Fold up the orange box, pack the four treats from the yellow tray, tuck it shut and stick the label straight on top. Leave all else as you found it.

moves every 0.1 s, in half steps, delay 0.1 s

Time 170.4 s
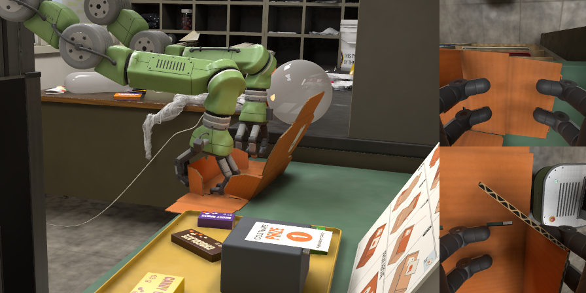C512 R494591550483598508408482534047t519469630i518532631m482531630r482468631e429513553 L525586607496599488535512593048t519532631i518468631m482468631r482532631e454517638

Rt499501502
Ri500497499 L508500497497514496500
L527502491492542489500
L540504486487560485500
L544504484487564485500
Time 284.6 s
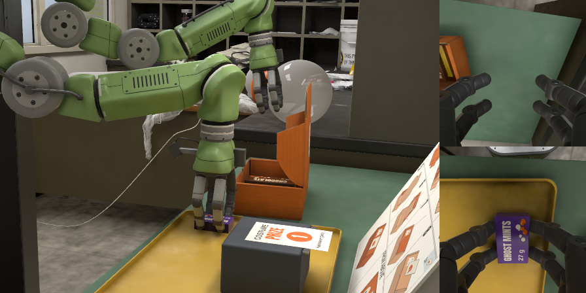C512 R501586490500600500527500596035t519475647i518525646m482525646r482474646e424527483 L535548594520598495523500597052t518534647i518466647m482465646r482535646e452515581

R498450499
R498434499
R498420499
R498412499
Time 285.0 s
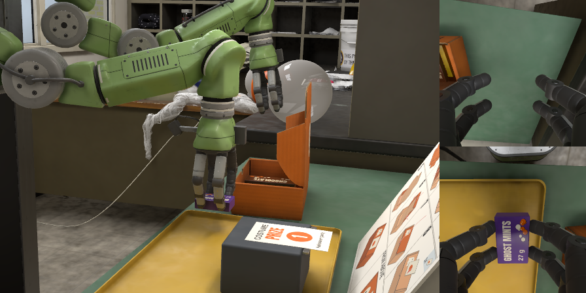C512 R501574490500600500527500596035t519475647i518525646m482525646r482474646e424523483 L535548594520598495523500597052t518534647i518466647m482465646r482535646e452515581

R498428499
R498466499
R498492499
R500498500500500500500
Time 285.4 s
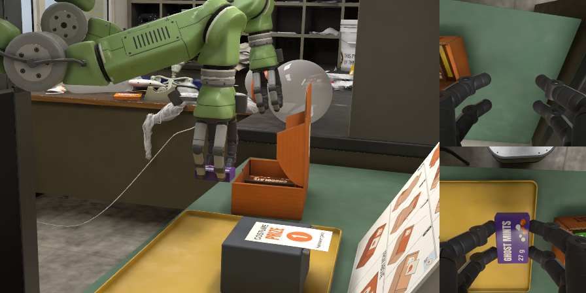C512 R500563490500600500527500596035t519475647i518525646m482525646r482474646e425517483 L535548594520598495523500597052t518534647i518466647m482465646r482535646e452515581

hold
R518498509500498500500
R553496528500492500500
R567498551500492500500
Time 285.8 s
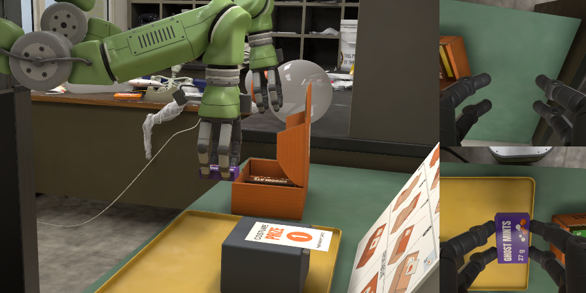C512 R504563491500600500525500597035t519475647i518525646m482525646r482474646e428516483 L535548594520598495522500597052t518534647i518466647m482465646r482535646e452515581

R552502570
R536504585501498498500
R527502591
R527504591499498497500
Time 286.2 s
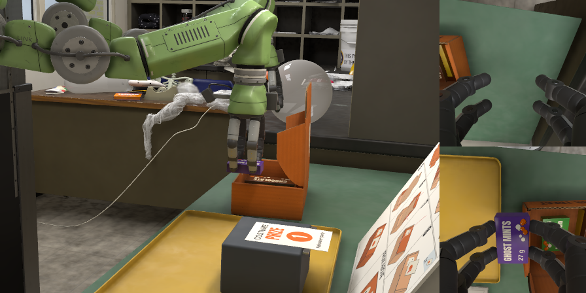C512 R516563507499600500522500598035t519475647i518525646m482525646r482474646e441513489 L535548594520598495522500597052t518534647i518466647m482465646r482535646e452515581

R533510587
R541518580
R547524572498500499500
R539536548
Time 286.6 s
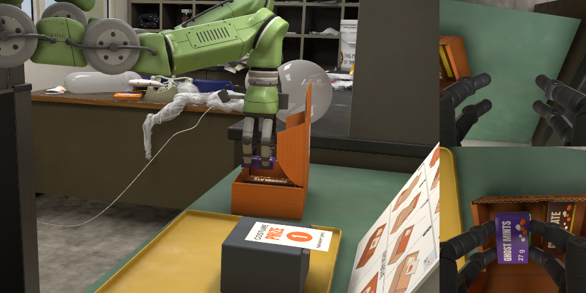C512 R524567526499600498521502598035t519475647i518525646m482525646r482474646e451510498 L535548594520598495522500597052t518534647i518466647m482465646r482535646e452515581

R519550511498500499500
R501554485499500497500
R495544478
R493534483
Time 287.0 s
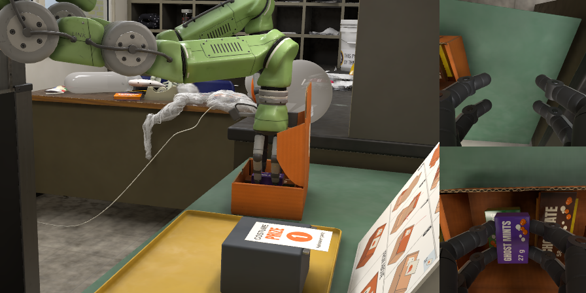C512 R528577528498600496521504598035t519475647i518525646m482525646r482474646e458511502 L535548594520598495522500597052t518534647i518466647m482465646r482535646e452515581

R495524491
R498514499
R498506499
R498500499
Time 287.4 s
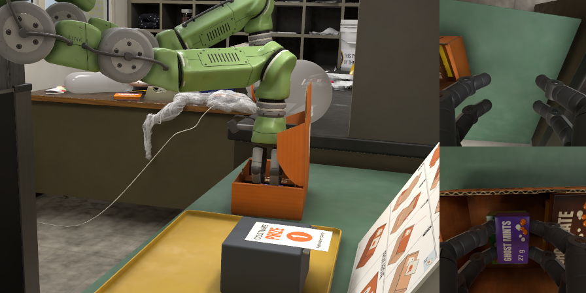C512 R528582527499600497521503598035t519475647i518525646m482525646r482474646e457514501 L535548594520598495522500597052t518534647i518466647m482465646r482535646e452515581

hold
hold
Rt500506498i500492498m500492498r500508498
Rt500499500i500499500m500499500r500501500
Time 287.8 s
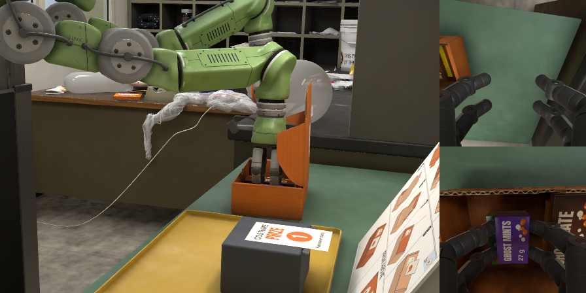C512 R528582527499600497521503598035t519475647i518525646m482525646r482474646e456514501 L535548594520598495522500597052t518534647i518466647m482465646r482535646e452515581

Ri500501500m500501500r500499500
Rt500499500i500501500m500501500r500499500
Rt500499500i500502500m500502500r500498500
Rt500498500i500503500m500503500r500498500
Rt500497500r500498500
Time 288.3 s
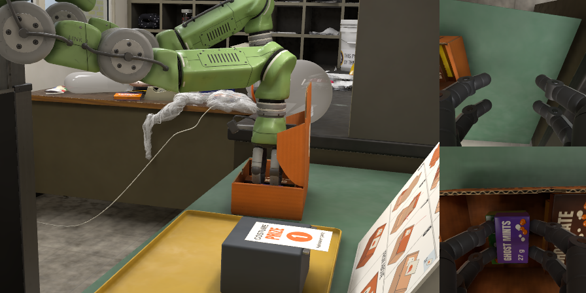C512 R528582527499600497521503598039t519472647i518527647m482527647r482472647e456514501 L535548594520598495523500597052t518534647i518466647m482465646r482535646e452515581

Rt500498500
Rm500501500
Rm500501500
R498490499
R498474499
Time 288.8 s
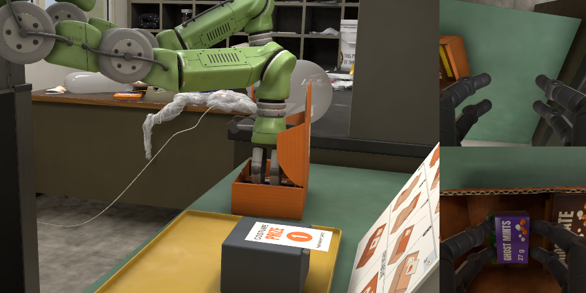C512 R528582527499600497521503598044t519470647i518530647m482530647r482470647e456514501 L535548594520598495523500597052t518534647i518466647m482465646r482535646e452515581

R496456503
R495440511
R485434522502500501500
R468438533504500500500
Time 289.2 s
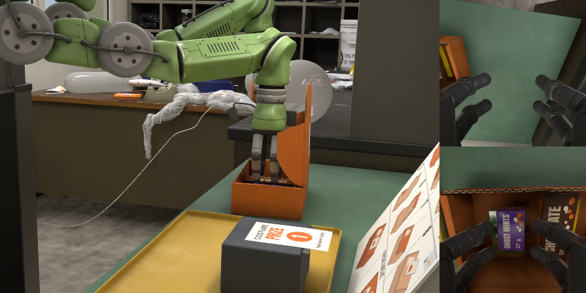C512 R528573528500600497521503598044t519470647i518530647m482530647r482470647e456511501 L535548594520598495523500597052t518534647i518466647m482465646r482535646e452515581

R465456530504500500500
R480480514
R493496501502500501500
hold
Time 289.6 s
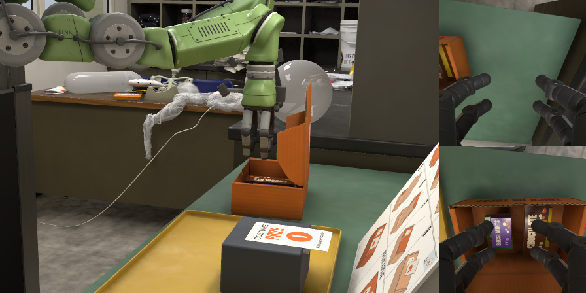C512 R523563534500600499521501598044t519470647i518530647m482530647r482470647e452508502 L535548594520598495522500597052t518534647i518466647m482465646r482535646e452515581

hold
R507518517t500496500i500505500m500504500r500496500e513492511
R514536536
R516542539
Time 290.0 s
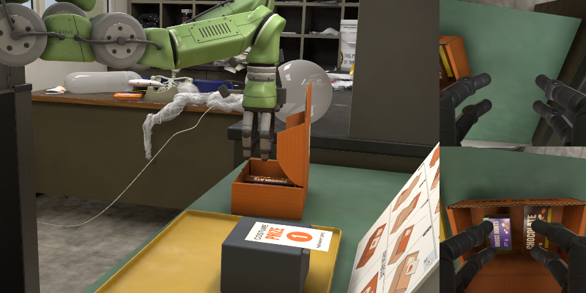C512 R523566535500600500522500598046t519469647i518531647m482531647r482469647e453507503 L535548594520598495523500597052t518534647i518466647m482465646r482535646e452515581

R515544534m500502500r500498500
R512544521
R507544508
R502536501
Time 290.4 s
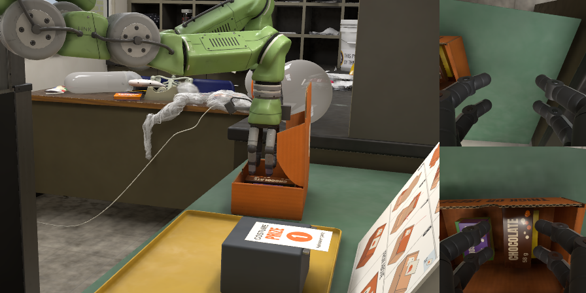C512 R527575543499600499521501598053t519466647i518535647m482534647r482466647e459508508 L535548594520598495522500597052t518534647i518466647m482465646r482535646e452515581

R498528499
R498514499
hold
hold
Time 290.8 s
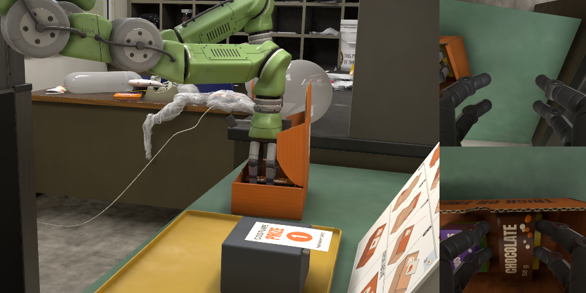C512 R528582543500600500521500598053t519466647i518535647m482534647r482466646e459510508 L535548594520598495523500597052t518534647i518466647m482465646r482535646e452515581

hold
Rt500503500i500497500m500497500r500503500
Rt500505500i500495500m500495500r500505500
Rt500505500i500495500
Rt500505500i500495500m500495500r500505500
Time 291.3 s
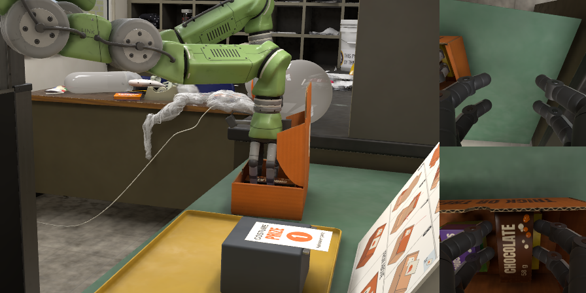C512 R528582543500600500521500598046t519469647i518532647m482532647r482469647e459510508 L535548594520598495523500597052t518534647i518466647m482465646r482535646e452515581

Rt500505500i500495500m500495500r500505500
Rt500501500i500499500m500499500r500505500
Rt500504499i500495499m500495499r500504499
Rt500508497i500488497m500488497r500510497
Rt500513496i500481495m500481495r500516495
Rr500516495
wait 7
R501498498
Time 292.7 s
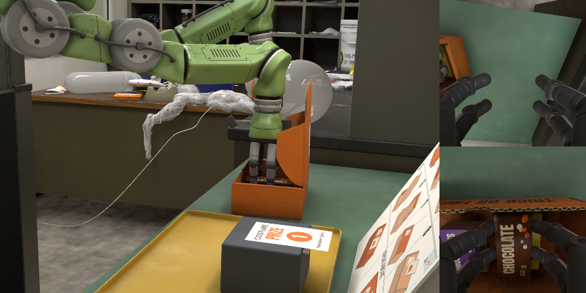C512 R528582543500600500521500598040t519473646i518529647m482529647r482473646e459510508 L535548594520598495523500597052t518534647i518466647m482465646r482535646e452515581

R505498498
R506498496
R506498496
hold
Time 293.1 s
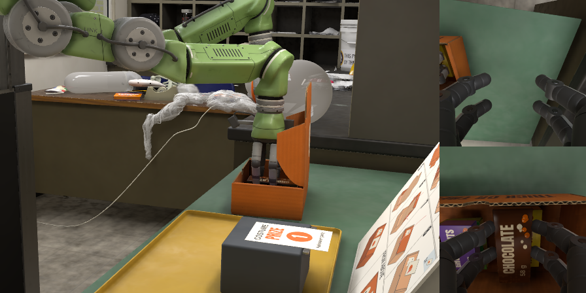C512 R529582542500600500521500598040t519473646i518529647m482529647r482473646e460509508 L535548594520598495522500597052t518534647i518466647m482465646r482535646e452515581

hold
hold
Rt500506499i500491498m500491498r500508498
Rt500499500i500499500m500499500r500501500
Ri500501500m500501500r500499500
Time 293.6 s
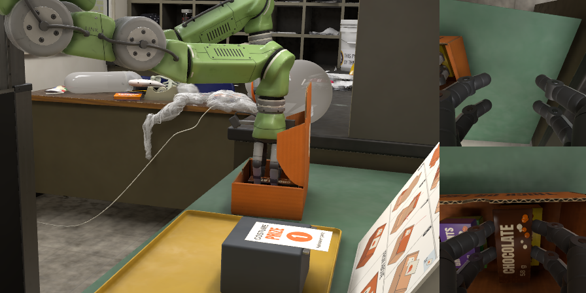C512 R530582542500600500521500598041t519472647i518529647m482529647r482472646e461509508 L535548594520598495523500597052t518534647i518466647m482465646r482535646e452515581

Rt500499500i500502500m500502500r500499500
Rt500499500i500502500m500502500r500498500
Rt500498500i500503500m500503500r500498500
Rt500497500r500498500
Rm500501500r500498500
Rr500498500
Rt500499500
R496490498
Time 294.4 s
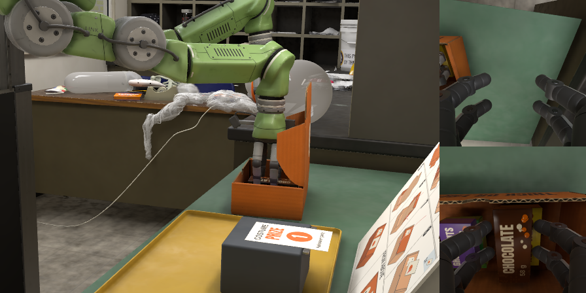C512 R530582542500600500521500598049t519468647i518533647m482533647r482468647e461509508 L535548594520598495523500597052t518534647i518466647m482465646r482535646e452515581

R496474498
R490456493
R480440481
R470438465
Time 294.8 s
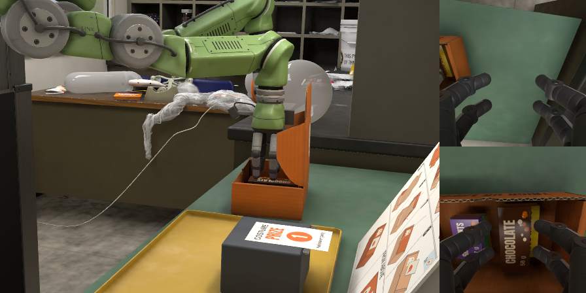C512 R528575542500600500521500598050t519467647i518533647m482533647r482468647e460508508 L535548594520598495523500597052t518534647i518466647m482465646r482535646e452515581

R466444447
R470460452
R484482474
hold
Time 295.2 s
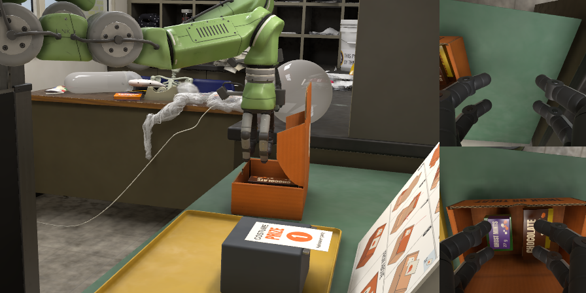C512 R522565533501600501521499598050t519467647i518533647m482533647r482467647e452507501 L535548594520598495523500597052t518534647i518466647m482465646r482535646e452515581

hold
hold
R486498473500500482500t500506500i500494500m500494500r500505500 L502468472e509494495
R475496447502502463500t500510500i500489500m500490500r500510500e457532479 L506440447e522490491
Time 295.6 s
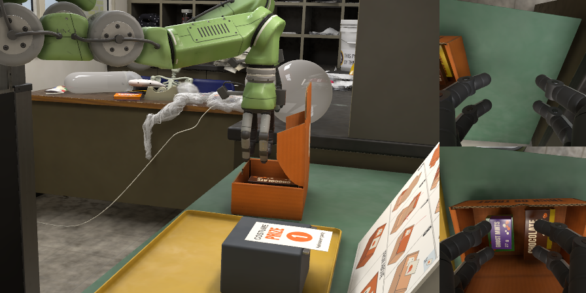C512 R523565532502600500521500598050t519467647i518533647m482533647r482468647e452507501 L535548594520598495522500597052t518534647i518466647m482465646r482535646e452515581

R469496436503502457500t500508499i500488498m500488498r500511498e450518475 L504428437500498500500e529484490
R470496438503502453500t500501500i500499500m500499500r500501500 L509430437e530474488
R475506446504502451500t500502500i500498500m500498500r500502500 L514442436e530468484
R486510455503504457500t500510497i500487496m500487496r500513496 L517452433e531470482
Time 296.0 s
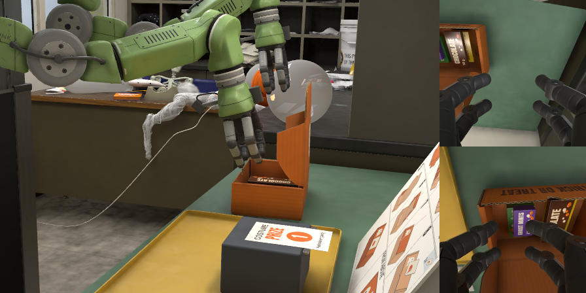C512 R518564519533594502521491597033t519475646i518524646m482524646r482476646e430515491 L537533580520598496521500598052t518534647i518466647m482465646r482535646e457511579

R497516465503506457500t500502500i500498500m500498500r500501500e452526479 L522460428499500502500e533468478
R501522471503506457500t500504499i500493499m500493499r500506499 L525466426501500503500
R499526475503506462500t500496501i500506502m500506502r500495502 L527472422
R499530479503504470500t500497501 L524476418499500502500
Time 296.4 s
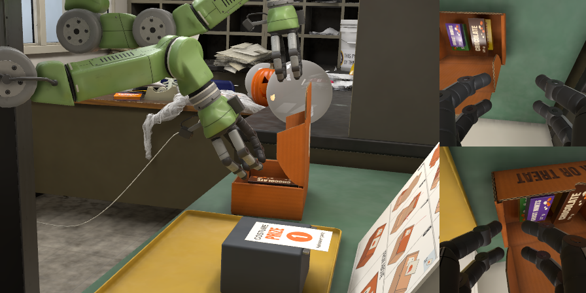C512 R518568512560580502521482596021t519481645i518517645m482517645r482482645e411523483 L543525564518598496521500598052t518534647i518466647m482465646r482535646e464503574

R503534488502502483500 L523478418
R504540495r500498501 L521482417500500500500
R505542498 L510496416500500500500
R507538499501500498500 L499508420
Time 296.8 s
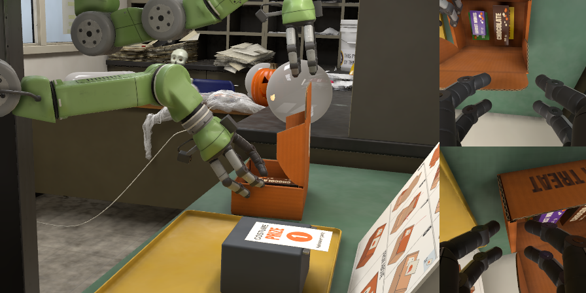C512 R520575510568573501521479595029t519478646i518522646m482522646r482478646e405528480 L548521546517599497521500598052t518534647i518466647m482465646r482535646e472497566

R503524499 L495508451
hold
hold
hold
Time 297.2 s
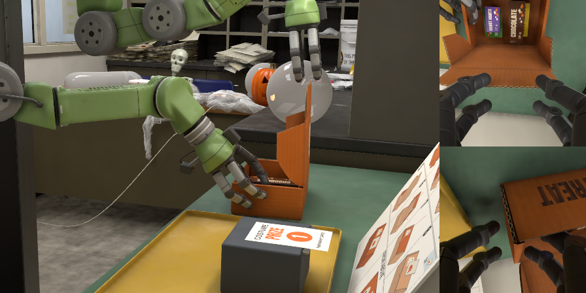C512 R520580509569573502521478595029t519477646i518522646m482522646r482478647e406529481 L547522537517599497521500598052t518534647i518466647m482465646r482535646e473497562

hold
hold
L498498499
R499500502
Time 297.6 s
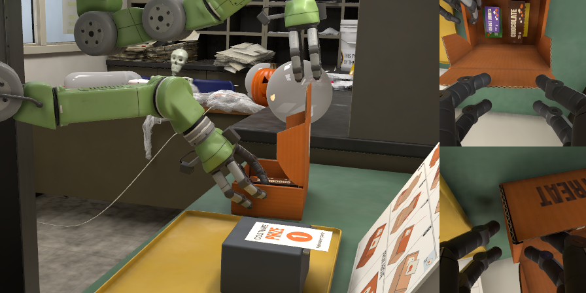C512 R521580510569573502521478595029t519477646i518522646m482522646r482478647e406529481 L548523537517598496521500598052t518534647i518466647m482465646r482535646e473497562

hold
R497498501
hold
hold
Rt500505500i500496500m500496500r500505500 L500522500
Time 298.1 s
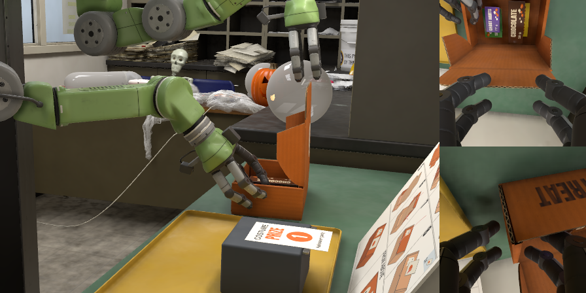C512 R521580510569573502521478595029t519477646i518522646m482522646r482478647e406529481 L547522537517598496521500598052t518534647i518466647m482465646r482535646e473497562

L501544498
Rt500505500i500496500m500496500r500505500 L503550499499500497500
Rt500505500i500496500m500496500r500505500 L504548500499500493500e488534505
Rt500505500i500496500m500496500r500505500e502498501 L507546499498500490500e484538505
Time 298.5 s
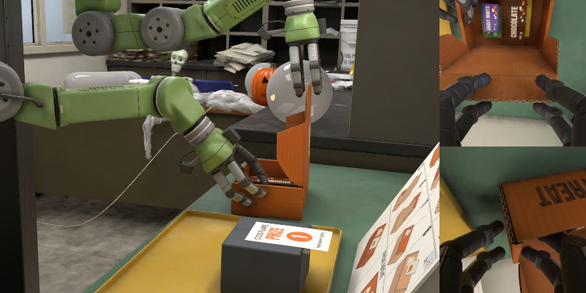C512 R521580510569573502521478595020t519483646i518518646m482518646r482483647e406529481 L548531537518598496521500598052t518534647i518466647m482465646r482535646e472503562

Rt500505500i500496500m500496500r500505500 L506540496496500485500
Rt499500500i500496500m500496500r500505500 L499524497494500472500
Rt500499500i500496500m500501500r500505500 L492508503492500458500
R497498501i500496500m500501500r500505500 L487500505490500453500
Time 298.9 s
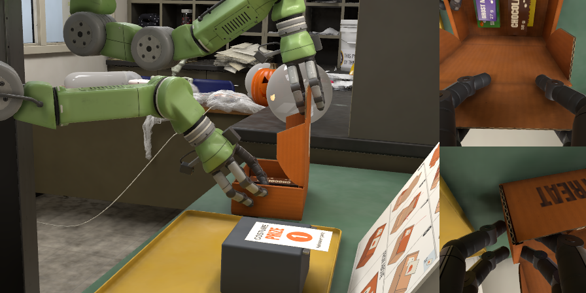C512 R521580510569573502521478595012t518486647i518514646m482515647r482488647e406529481 L550539536534594493521500598052t518534647i518466647m482465646r482535646e466513564

Ri500496500r500506500 L485500504488500452500
Ri500496500r500506500 L487502503489500450500
Ri500498500r500501499 L490502502491500451500
Rt500507498i500491496m500490497r500510495 L491504500491500451500
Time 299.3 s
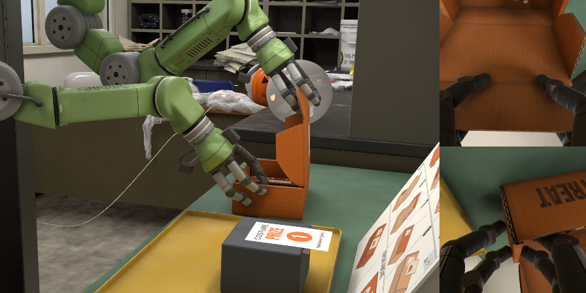C512 R520580510569573502521478595010t519485647i518511647m482517647r482492648e406529481 L548538537565575485522500598052t518534647i518466646m482465646r482535646e448528570

Rt500513494i500482491m500481492r500519489 L493506501489500450500
Rt500517492i500476487m500475488r500526485 L490506502490498448500i500499501
L492508503490498448500
Rr500524487 L492508503489500450500
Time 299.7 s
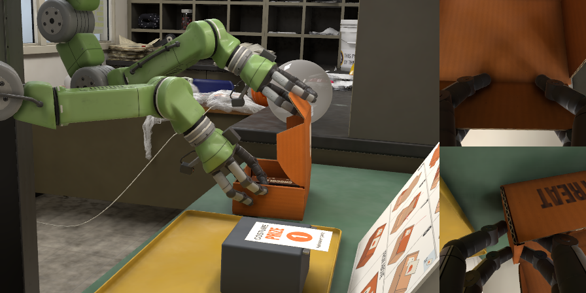C512 R521580510569573502521478595004t519489645i518509646m482514646r482494646e406529481 L547538537587545481521500598052t518534647i518466646m482465646r482535646e429537577

L493510501490500453500
Rt500514494 L496508500493500470500
L498504499497500492500r500500501
L495490502504498515500
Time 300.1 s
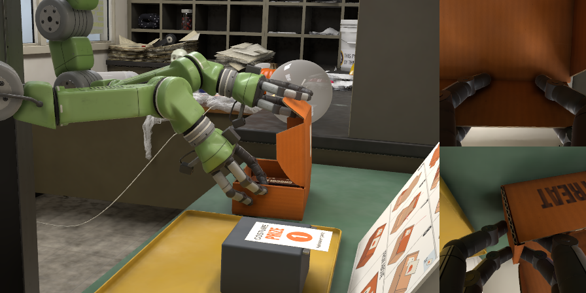C512 R520580510569573501521479595004t519489646i518509646m482514646r482494646e406529481 L546539537596520478522500597053t518534647i518466647m482466646r482535646e417541583

L485478504506498532500m500500501
L479468503507498539500r500499500
L474462503507500537500
L462442506502500514500m500501500
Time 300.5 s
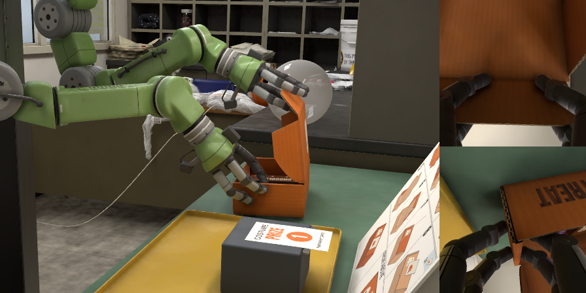C512 R520580510569573501521479595004t518489646i518509646m482514646r482494646e406529481 L542534538588543481521500598053t518534647i518465647m482465647r482534647e421538581

L451434509499500493500
L462444508494500475500
L482462505490500462500
L490470502490500457500
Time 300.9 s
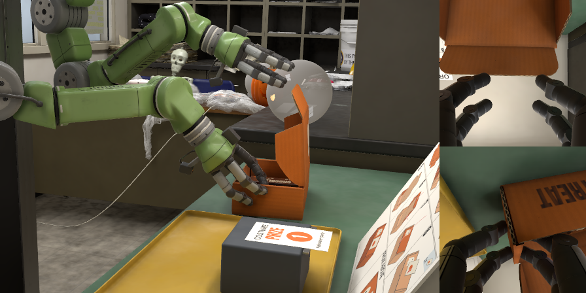C512 R520580510569573502521479596004t518489646i518509646m482514646r482494646e406529481 L534522540592535480521500598053t518534647i518465647m482466647r482534647e418536583

L491474500492500458500
L494484499494500472500
L498494499
hold
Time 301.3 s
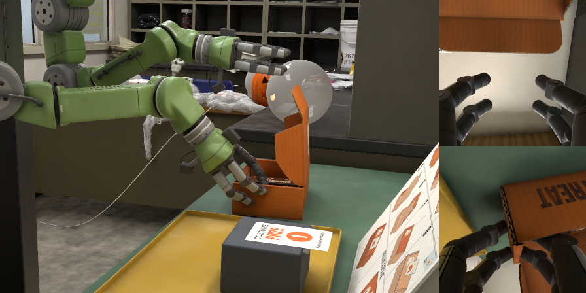C512 R520580510568573501521479595004t518489646i518509646m482514646r482494646e406529481 L533517540597511479521500598053t518534647i518465647m482466647r482534647e409537589

hold
L542510492
L579520485
L555526487
